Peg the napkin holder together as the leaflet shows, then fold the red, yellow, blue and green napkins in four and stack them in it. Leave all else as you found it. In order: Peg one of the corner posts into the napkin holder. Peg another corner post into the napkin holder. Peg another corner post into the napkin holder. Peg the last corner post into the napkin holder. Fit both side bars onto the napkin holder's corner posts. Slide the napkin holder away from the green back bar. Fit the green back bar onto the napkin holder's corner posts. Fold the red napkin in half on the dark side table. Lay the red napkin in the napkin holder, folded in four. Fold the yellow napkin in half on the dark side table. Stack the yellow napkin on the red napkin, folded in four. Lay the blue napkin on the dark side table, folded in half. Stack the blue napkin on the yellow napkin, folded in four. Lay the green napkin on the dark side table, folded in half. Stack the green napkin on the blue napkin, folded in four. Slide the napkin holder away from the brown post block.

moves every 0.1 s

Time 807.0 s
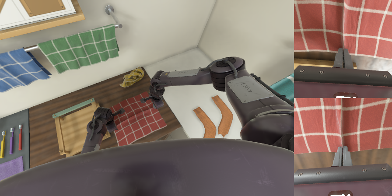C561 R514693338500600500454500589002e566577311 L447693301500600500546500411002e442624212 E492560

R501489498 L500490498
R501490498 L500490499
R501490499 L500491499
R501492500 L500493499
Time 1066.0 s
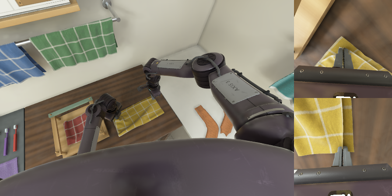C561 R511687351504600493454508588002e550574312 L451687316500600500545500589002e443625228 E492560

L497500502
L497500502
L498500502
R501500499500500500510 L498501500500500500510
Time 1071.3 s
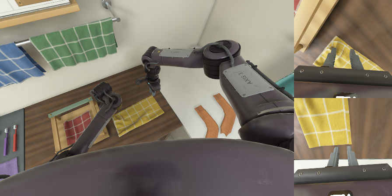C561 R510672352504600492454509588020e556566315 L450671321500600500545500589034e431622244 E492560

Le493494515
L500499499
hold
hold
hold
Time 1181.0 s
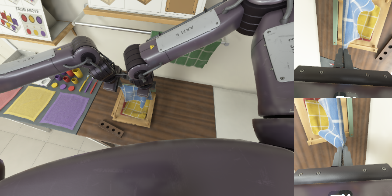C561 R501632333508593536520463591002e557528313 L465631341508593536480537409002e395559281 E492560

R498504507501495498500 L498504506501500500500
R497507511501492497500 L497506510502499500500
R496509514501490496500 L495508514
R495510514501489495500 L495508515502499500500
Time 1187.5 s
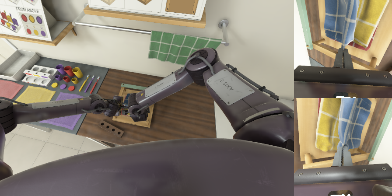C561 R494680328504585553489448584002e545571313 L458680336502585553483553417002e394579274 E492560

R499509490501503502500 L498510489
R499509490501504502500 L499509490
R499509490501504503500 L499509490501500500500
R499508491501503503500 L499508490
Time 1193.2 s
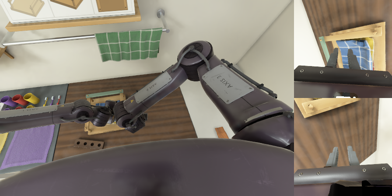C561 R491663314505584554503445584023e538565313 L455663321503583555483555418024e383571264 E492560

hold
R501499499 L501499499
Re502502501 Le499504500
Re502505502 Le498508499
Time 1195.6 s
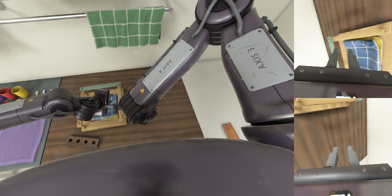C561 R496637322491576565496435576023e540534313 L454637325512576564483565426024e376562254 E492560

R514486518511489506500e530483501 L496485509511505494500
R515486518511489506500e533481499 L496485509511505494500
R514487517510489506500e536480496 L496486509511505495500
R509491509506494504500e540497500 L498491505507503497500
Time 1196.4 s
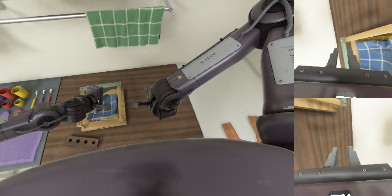C561 R501631330473563573491423564026e571537314 L451631329522563574484578439024e371560240 E492560

Re532531495
Re528528493
Re527527491
Re526527490
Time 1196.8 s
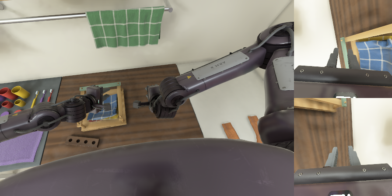C561 R501631330473563573491423564026e584551311 L451631329522563574484578439024e371560240 E492560

Re523524489
Re520521489
Re518519488
R500499498e516517487
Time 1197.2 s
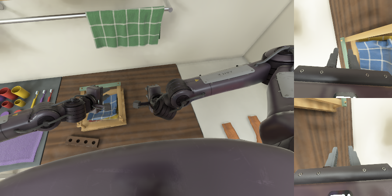C561 R501631330474563573491423564026e594562305 L451631329522563574484578439024e371560240 E492560

Re515516487
Re513515487
Re511514488
Re510513489
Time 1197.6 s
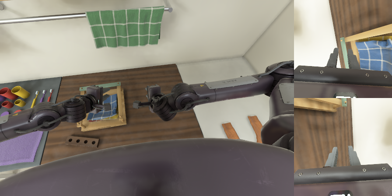C561 R501631330474563573491423564026e600570299 L451631329522563574484578439024e371560240 E492560

Re509512488
Re508512489
Re506512490
Re505512489
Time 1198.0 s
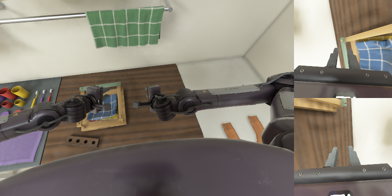C561 R501631330473563573491423564026e603576294 L451631329522563574484578439024e371560240 E492560

Re504512489
Re503512490
Re502513490
R503497503503497502500e506500494 L499497501503501499503
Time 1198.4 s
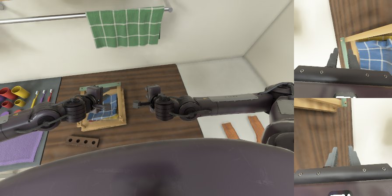C561 R501631330473563573491423563026e605582289 L451631329523563575484578439024e371560240 E492560

R509491510507493504500 L497491505507503497500
R513486516510490506500 L496487507510505495500
R514485517511489506500 L496485508511505494500
R514485517511489506500 L496484508511505494500
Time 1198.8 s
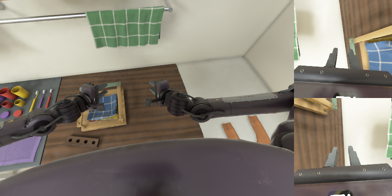C561 R506625337457549576489414550026e613572285 L449625333532549581487587452027e370559235 E492560

R514484517511489507500 L495484508511505494500
R514485517511489507500 L494485507511505494500
R513485516511489506500 L495485507511505495500
R513485515511489506503 L495485507511505495503
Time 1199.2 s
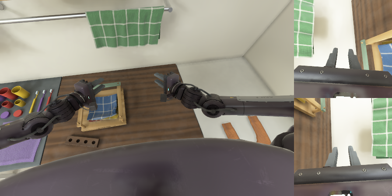C561 R512619345441532574491406533026e620565277 L446619337542533585491594468027e370559232 E492560

R514485515511489506500 L495485507511505494500
R514485515511489506500 L494485508511504494500
R513485515511489506500 L495486508511504494500
R511487516511490506500 L496488508511505496500
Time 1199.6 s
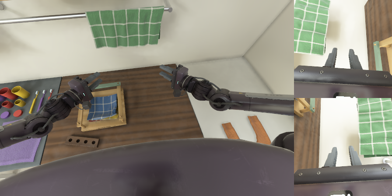C561 R518612352427514567495401516029e623562272 L444613340550515585498599484030e370560232 E492560

R508489516512491505500e496502508 L496489509511504498500
R505492513513494502500e494502512 L496490510512502501500
R504493511515499500500 L496492509512500505500
R502495509516502499500 L497493507513499508500
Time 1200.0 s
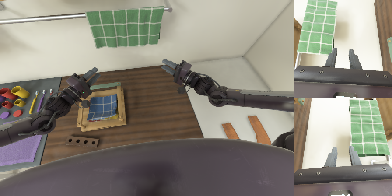C561 R520609358423499564497400495029e621564275 L442609345552502585493600502030e370562235 E492560

R501496509516502499500 L497493508513498510500
R500496510516502498500 L497494509513498510500
R499497510516503498500 L498495510513498510500
R499497511516503499500 L498496510513498510500
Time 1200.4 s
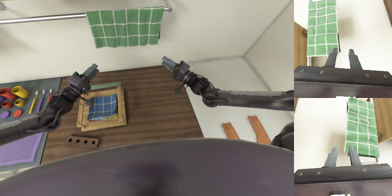C561 R520608363425485564494405471029e617569280 L441607349550492586478595522030e372565240 E492560

R499498510516503499500 L498496510514498510500e505507517
R499497509516502498500 L497495509514498510500
R499497509516502498500 L498495509513499510500
R499497510516502499500 L498496509512499509500
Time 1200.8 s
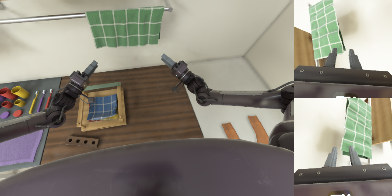C561 R520607368426472561490415449029e611575285 L440605354550482585463584539030e374568246 E492560

R499498510516503499500 L498496509513498509500
R499497510516503498500 L498495509513498510500
R499497509516502498500 L498495509513498510500
R499497509516502499503 L498495509513498510500
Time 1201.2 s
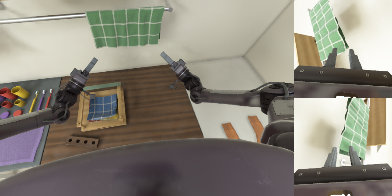C561 R519606372427459555486430430029e604582289 L439603358551474582450568553030e377572251 E492560

R498498509516503499500 L498496509513498510500
R498497509516503498500 L498495509513499510500
R499497508516502498500e473522504 L499496508513499509500
R499497508516502499500e470525501 L499496508513498509500
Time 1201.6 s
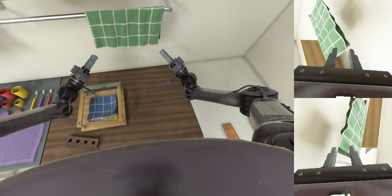C561 R518605377428449546481450415032e593591292 L438602363554465577440548564030e380575256 E492560

R499498508515502499500e464526501 L499496509513498510500
R499497507513502499500e463522501 L499495508511498509500
R499498504510502499500e469516500 L499496505508499506500
R500499501505501499500 L500498501505500503500
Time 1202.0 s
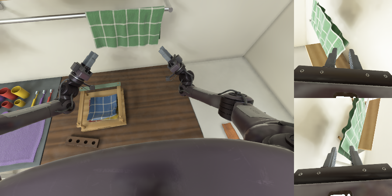C561 R518605380428442539478466409032e580600292 L437601366557461572434531569030e384578260 E492560

hold
hold
hold
hold
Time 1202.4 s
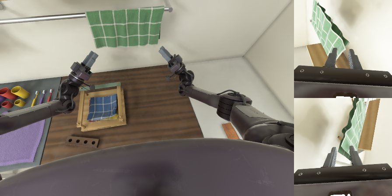C561 R518605380428442538478466408032e579600292 L437601366557460572434530569030e384578261 E492560

R500499499
hold
R499497498 L502498500
R497495498501500500497 L503497500
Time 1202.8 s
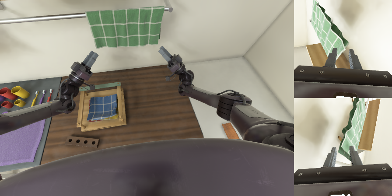C561 R518605380428442538478466408032e579600292 L438601366557460572434531569030e384578261 E492560

R496495498e501500499 L504495501
R495495498e504500498 L505495502
R495494499 L505495503
R495493500 L505496503
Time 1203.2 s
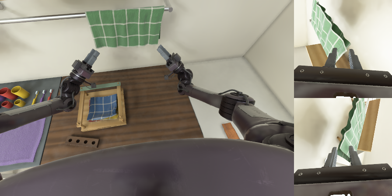C561 R516603380428442538478467408029e581600292 L440599367557460572434531569030e384578262 E492560

R495493501 L504496504
R495494501 L504496504
R495494501 L505496504
R495494501 L506496504
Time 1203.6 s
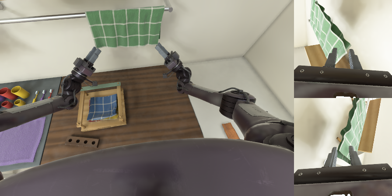C561 R513601382428442538478467408029e581598293 L442598370557460572434531569030e385578263 E492560

R495494502 L505496504
R495494501 L505496504
R496495500 L504497503
R498497500 L503497501
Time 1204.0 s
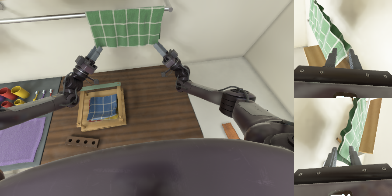C561 R511599383428442538478467408029e581597294 L443597372557460572434531569030e386578265 E492560

R499498499
hold
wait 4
R500498498
R500498497
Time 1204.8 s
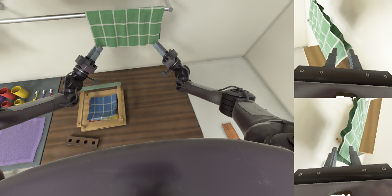C561 R510599383428442538478467408029e580597294 L443596372557460572434531569030e386578265 E492560

hold
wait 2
R501499499500500500493 L500499499500500500493
hold
L501499499
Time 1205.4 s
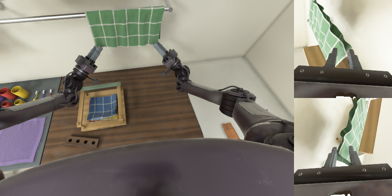C561 R511599383428442538478467408029e581597294 L443596372557460572434531569029e386578265 E492560

R500498498500500500496 L501499499500500500497
R500498498500500500493 L501499499500500500493
L501499499500500500493
R500499498500500500494 L501499498500500500494
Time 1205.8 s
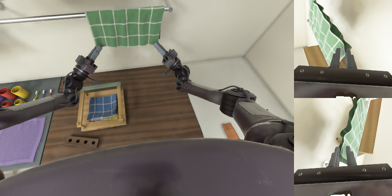C561 R510599383428442538478467408015e581597294 L443596372557460572434531569013e386578265 E492560

hold
hold
L500499499
R501498498500500500497 L500499499500500500497
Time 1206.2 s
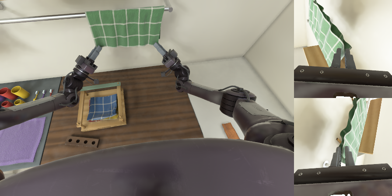C561 R510599382428442538478466408003e581597294 L443596372557460572434531569004e386578265 E492560

hold
R501498499500500500497 L501499499500500500497
hold
R500499498
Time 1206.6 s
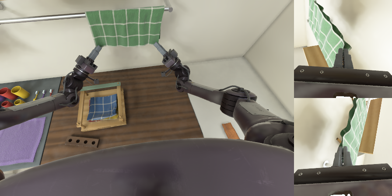C561 R510599382428442538478466408001e581597294 L443596372557461572434531569002e386578265 E492560

R500499498
hold
R500498498500500500504 L501498498500500500504
hold
L500499499
R501499499
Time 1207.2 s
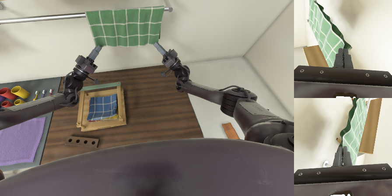C561 R510599382428443538478466408002e581597294 L443596372557461572434531569002e386578265 E492560

hold
hold
hold
hold
R501496498 L501496498e503496505
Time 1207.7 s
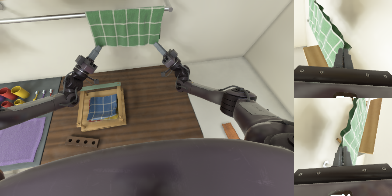C561 R510599383428443538478466408002e581597294 L443596372557461572434531569002e386578265 E492560

R501490498e495494499 L501490498e503490505
R500483498e495488499 L501483499e503485503
R500480498e494484500 L501480498e503483502
R500482497e494486501 L500483498e502486502
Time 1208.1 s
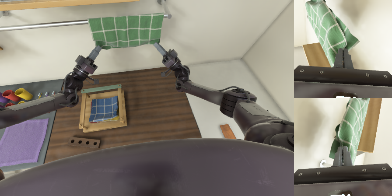C561 R510599383428442538478466408002e581598294 L443596372557461572434531569002e386578265 E492560

R501490498e495493501 L500490499e502493502
hold
hold
R500498498
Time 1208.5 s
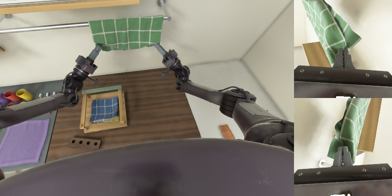C561 R511599383428443538478466408002e581597294 L443597372557461572434531569002e386577265 E492560

hold
hold
L501499498
Le501509495
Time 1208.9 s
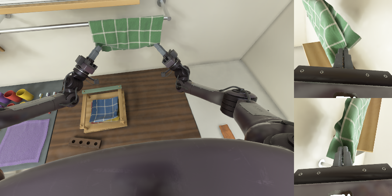C561 R510599382428443538478466408002e582597294 L443596372557461572434531569002e386577265 E492560

Le500515489
Le500516487
Le501516488
Le502516489
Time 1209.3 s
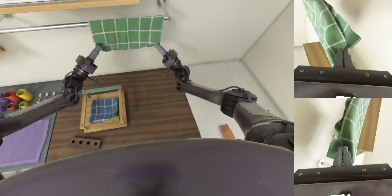C561 R510599382428443538478466408002e582597294 L444596372557460572434531569002e386583259 E492560

Le503516489
Le504515489
Le505515490
Le506516490
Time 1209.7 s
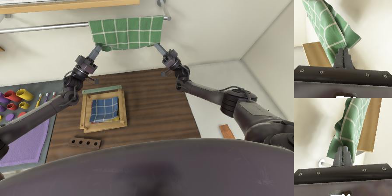C561 R510599382428443538478466408002e582597294 L443596372557461572434531569002e386589254 E492560

Le507516491
Le508515491
Le509515492
Le510516493
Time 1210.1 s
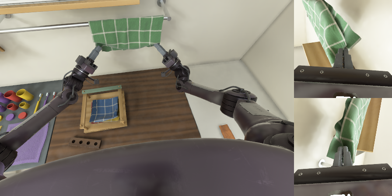C561 R510599382428443538478466408002e581597294 L443596372557460572434531569002e389596249 E492560

Le511516493
Le512515494
Le513515495
Le514515496
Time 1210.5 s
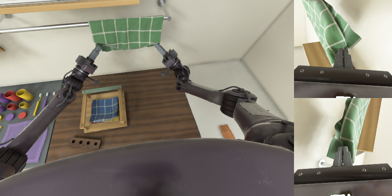C561 R510599382428443538478466408002e581597294 L443596372557460572434531569002e394603245 E492560

Le515515497
Le516514499
Le516513500
R501498498499499501500 L500500498499502499500
